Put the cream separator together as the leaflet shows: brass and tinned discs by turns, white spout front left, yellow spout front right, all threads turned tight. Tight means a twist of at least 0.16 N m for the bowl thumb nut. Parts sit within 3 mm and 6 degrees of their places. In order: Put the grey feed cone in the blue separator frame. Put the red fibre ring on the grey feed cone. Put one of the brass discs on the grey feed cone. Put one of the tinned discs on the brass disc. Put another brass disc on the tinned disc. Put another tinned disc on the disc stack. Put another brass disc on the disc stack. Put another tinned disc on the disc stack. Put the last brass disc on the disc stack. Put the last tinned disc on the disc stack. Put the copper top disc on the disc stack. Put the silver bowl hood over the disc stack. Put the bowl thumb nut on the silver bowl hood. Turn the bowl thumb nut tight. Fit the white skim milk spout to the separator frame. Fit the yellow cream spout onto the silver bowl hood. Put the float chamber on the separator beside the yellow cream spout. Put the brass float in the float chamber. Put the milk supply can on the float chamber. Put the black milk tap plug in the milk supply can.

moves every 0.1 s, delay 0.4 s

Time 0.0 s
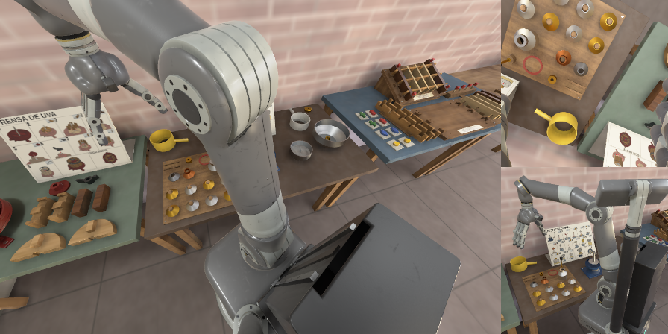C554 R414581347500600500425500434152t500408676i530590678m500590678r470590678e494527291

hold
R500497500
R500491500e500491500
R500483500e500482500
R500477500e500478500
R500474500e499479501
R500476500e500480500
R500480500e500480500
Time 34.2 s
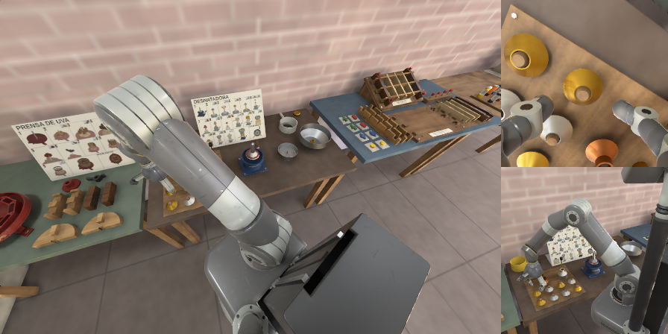C554 R397683351499600502428498569062t500455676i530625657m500541678r470624657e456547305

R501507500
R501512499
R501517499
R500520500501500501500
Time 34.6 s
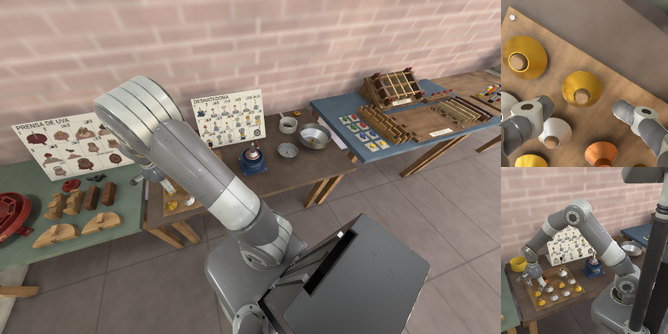C554 R397683351498600502428497569062t500456676i530625657m500541678r470624657e456547305

R500520500
R500515500
R500508500
R500503500
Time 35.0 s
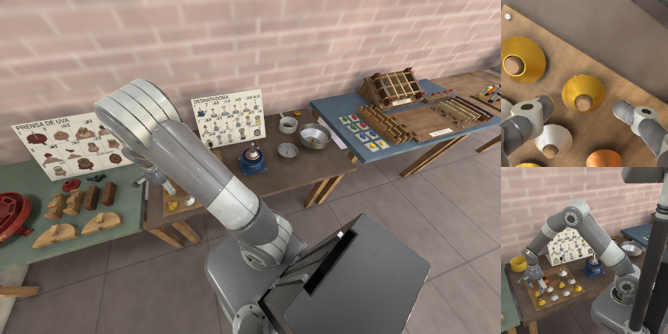C554 R397690351498600502428497569062t500456676i530625657m500541678r470624657e454550307

hold
R500502500t500505500m500495500
hold
Rm500495500
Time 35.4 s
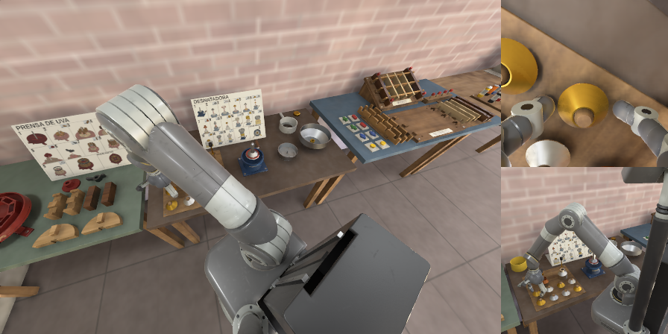C554 R397694351498600502428497569062t500456676i530625657m500541678r470624657e452552308

Rt500505500m500495500
Rt500505500m500495500
Rm500499500
Rt500501500m500498499
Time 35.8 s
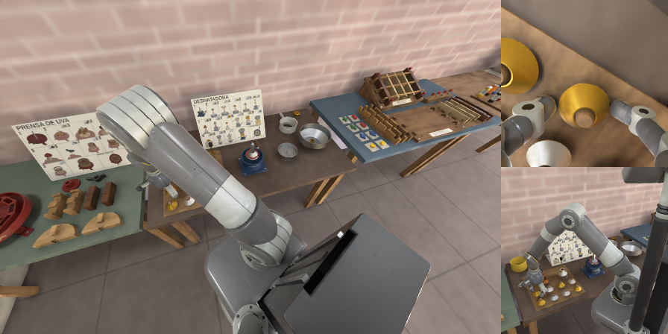C554 R398694351498600502428497569056t500457676i530625657m500537678r470624657e451552308

Rt500504499i500498502m500493498r500497503
Rt500506499i500493506m500489498r500493506
Ri500491508m500490498r500493506
R500501500i500491507r500492506
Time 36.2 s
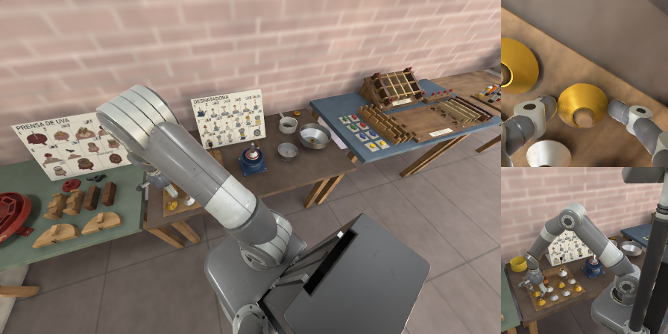C554 R397694351498600502428497569054t500458676i530625657m500536678r470624657e451552308

Ri500492506r500492506
Ri500492506r500492506
Ri500492505r500492505
Ri500492505r500492505
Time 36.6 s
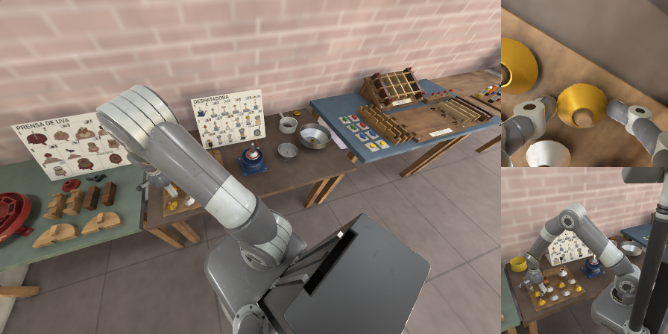C554 R397694351498600502428497569052t500458676i530617664m500534678r470618663e452552308

R500499500i500496502r500492505
R500495500i500495503r500492505
R501487500t500506499i500495503r500492505
R502478500
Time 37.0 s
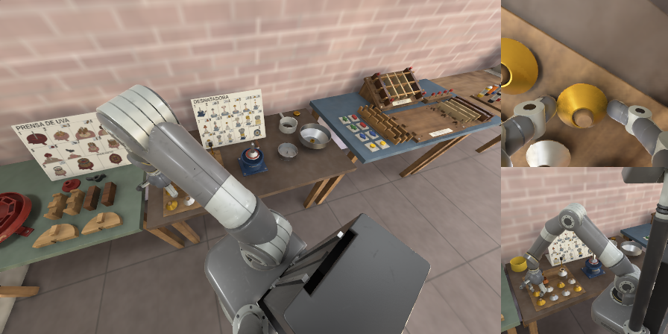C554 R397694351498600502428497569052t500458676i530607671m500534678r470608669e452552308

R508472503
R517467508
R527465513
R535466516
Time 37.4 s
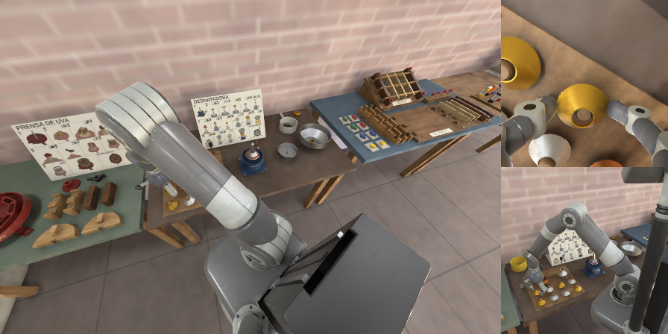C554 R398689351497600503428496569052t500459676i530602674m500534678r470599675e455549307

R540470518
R544473519499499499500
R546476520
R546479521
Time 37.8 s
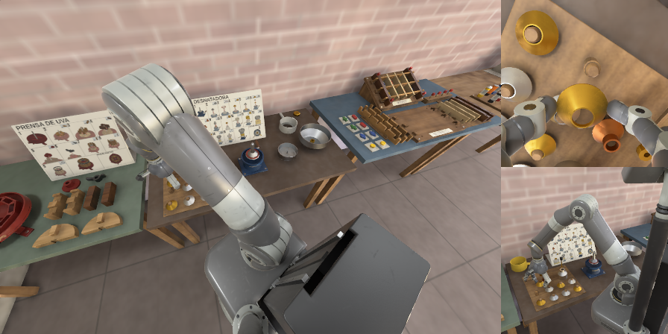C554 R409674356497600503428496569052t500459676i530601674m500534678r470598676e467540304

R547481521
R547483521
R548484521
R549485522
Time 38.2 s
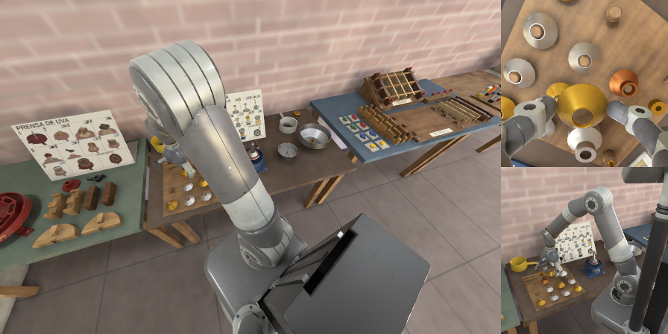C554 R429663364497600502427496568052t500459676i530601674m500534678r470598676e480533303

R548486522
R548488522
R549490522
R550491522
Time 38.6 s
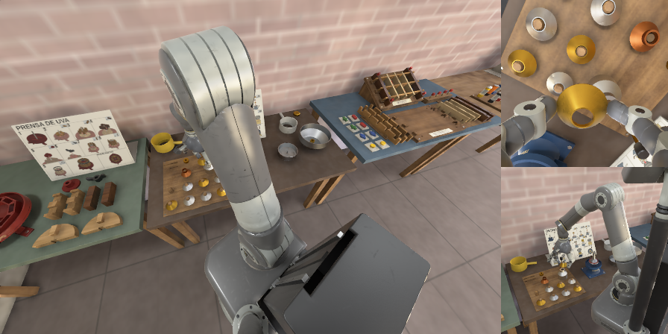C554 R450656374497600502427496568052t500459676i530601674m500534678r470598676e491530301

R550493522
R549494522
R548496521
R545498520
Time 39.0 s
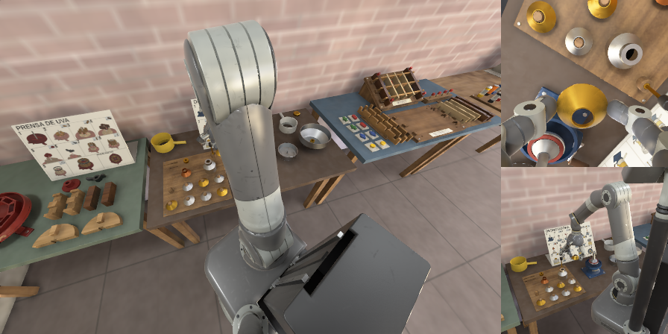C554 R475651385497600502427496568052t500459676i530601674m500534678r470598676e497529302

R539500517
R530501513
R522502509
R515501507
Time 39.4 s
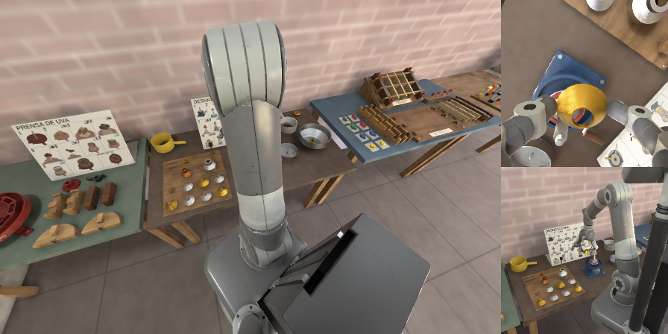C554 R493649393497600502427497568052t500459676i530601674m500534678r470598676e501530307

R509500505
hold
R501501500
hold
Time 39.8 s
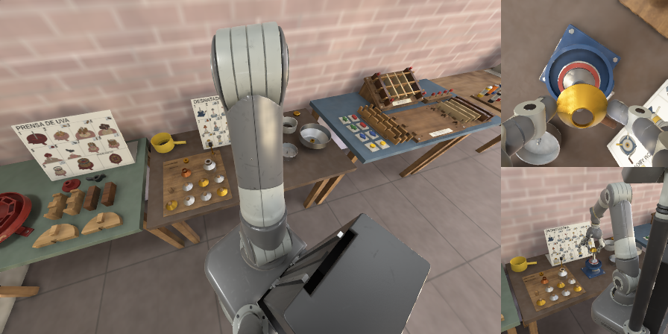C554 R504650398497600502427497568052t500459676i530601674m500534678r470598676e502531311

R500500499
R499501500
R499504500
R499510500
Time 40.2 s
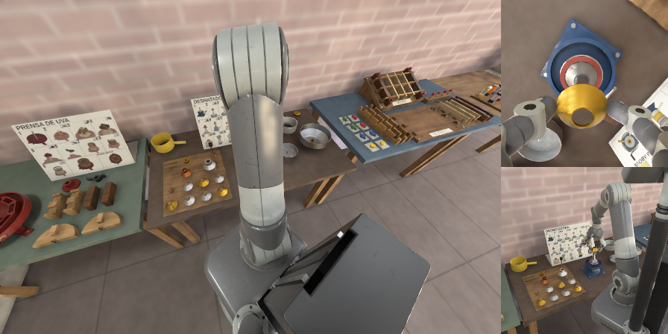C554 R505650398498600502427497568052t500459676i530601674m500534678r470598676e502531311

R500516500
R500519500
R500520500
R500521500
